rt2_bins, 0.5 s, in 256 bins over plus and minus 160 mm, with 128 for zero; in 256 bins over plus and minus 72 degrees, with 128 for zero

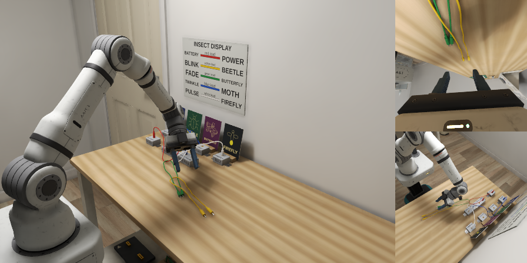R 536 -36 931, -34 -68 -65, 90 -44 0, 55. Base. Camera -136 -766 1465, 65 66 -37, 71 -71 -1

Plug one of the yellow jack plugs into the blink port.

0 109 67 117 120 132 140 127 128 128 128
